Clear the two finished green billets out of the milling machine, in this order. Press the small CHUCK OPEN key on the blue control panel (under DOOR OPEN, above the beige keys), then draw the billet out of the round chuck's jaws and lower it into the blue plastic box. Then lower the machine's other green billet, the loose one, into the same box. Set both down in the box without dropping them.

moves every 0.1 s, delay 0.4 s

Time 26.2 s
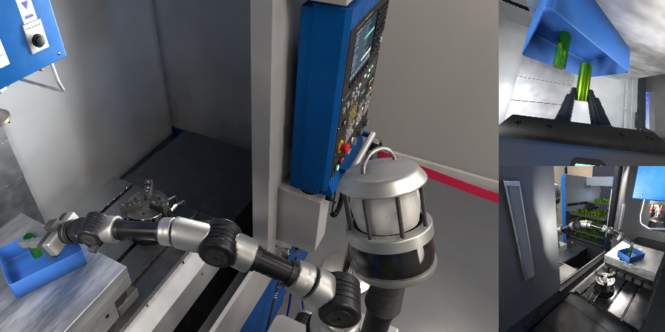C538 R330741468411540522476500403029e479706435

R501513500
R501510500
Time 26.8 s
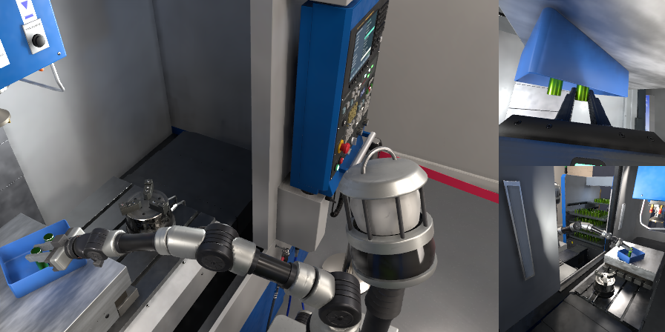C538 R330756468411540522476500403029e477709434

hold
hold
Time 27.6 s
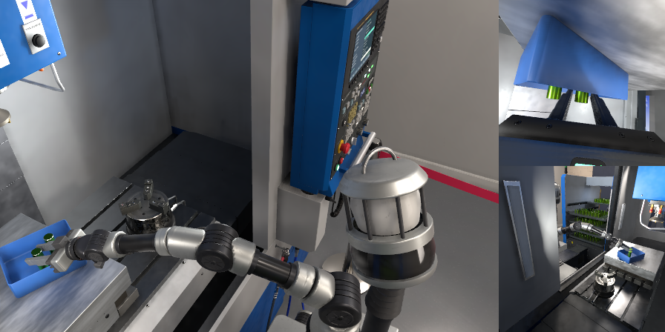C538 R330757468411541522476500403044e477710434

R542467489
R547465487500500500521
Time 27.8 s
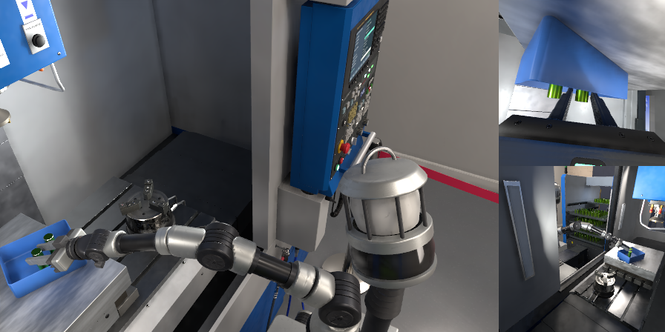C538 R331756468411541522476500403044e478709434

R549464487
R550466487500500499513
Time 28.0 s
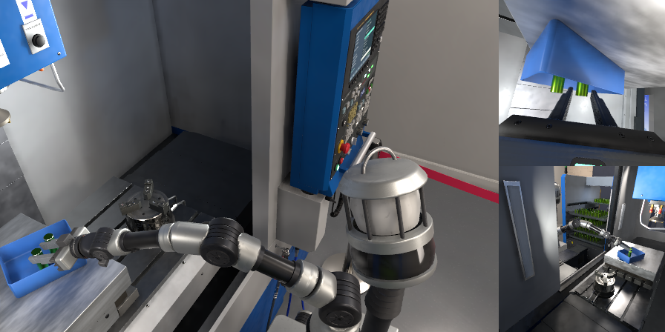C538 R336752467411540522476500403044e481703433

R546469488
R541473490500500499506
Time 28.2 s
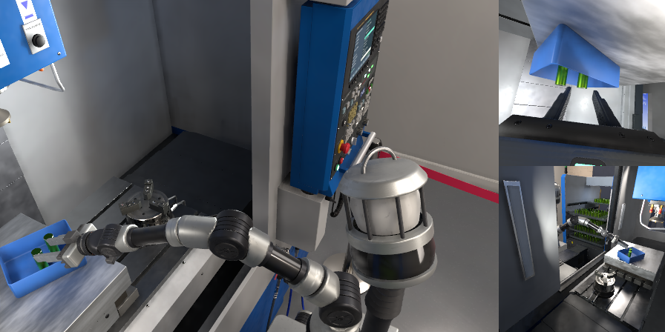C538 R343747465411540522476500403063e486694431

R531480492
R522486494
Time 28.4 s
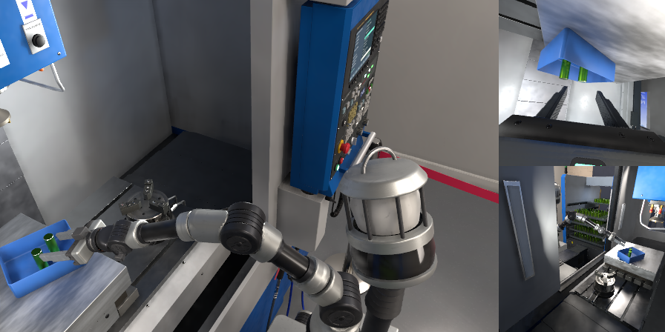C538 R352740463411540522476500403081e494685428

R512492497
hold
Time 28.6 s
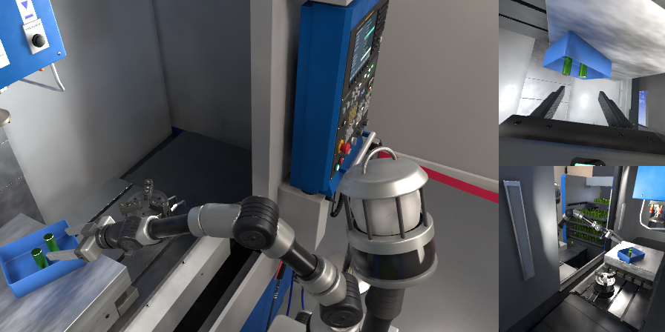C538 R360735461411540522476500403090e502678426

hold
hold
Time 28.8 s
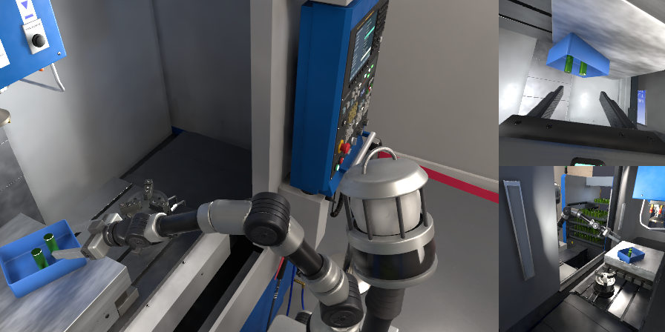C538 R365731459411540522476500403090e508673424

hold
hold
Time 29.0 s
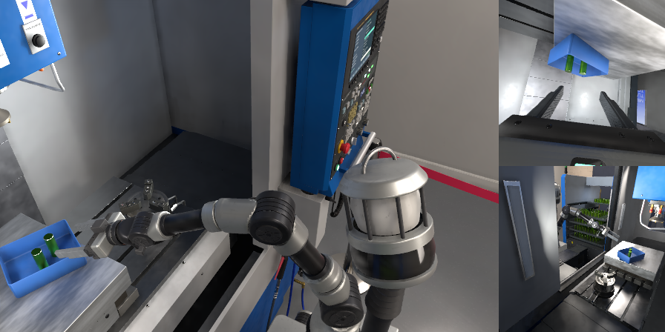C538 R367730459411540522476500403090e511671424

hold
hold
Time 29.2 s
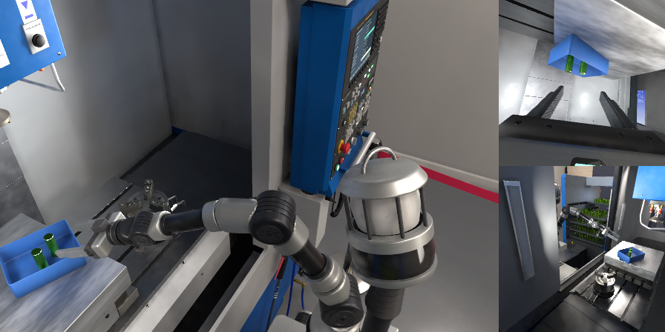C538 R367730459411541522476500403090e511671424

hold
hold
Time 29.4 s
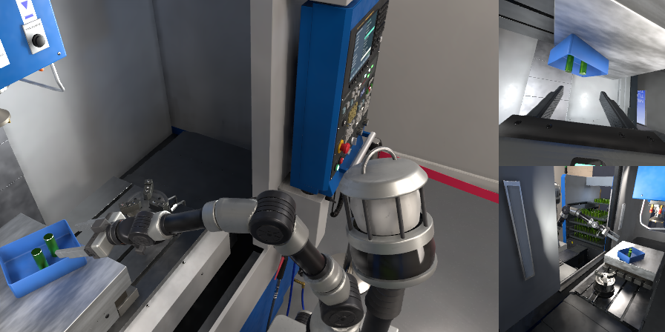C538 R367730459411541522476500403090e511671424

hold
hold
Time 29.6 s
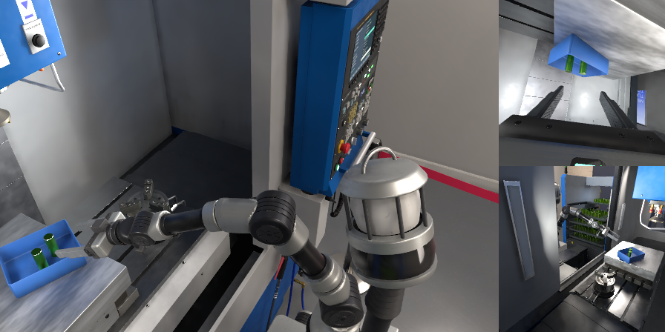C538 R367730459411541522476500403090e511671424

hold
hold
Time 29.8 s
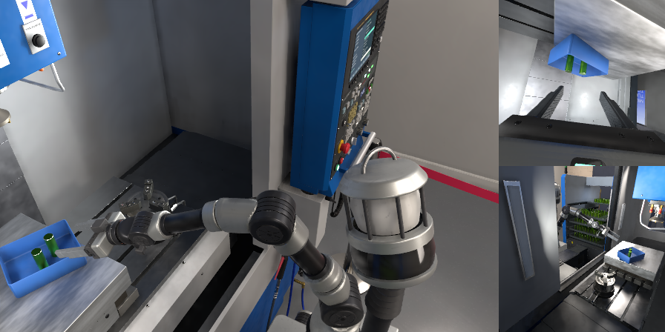C538 R367730459411541522476500403090e511671424

done
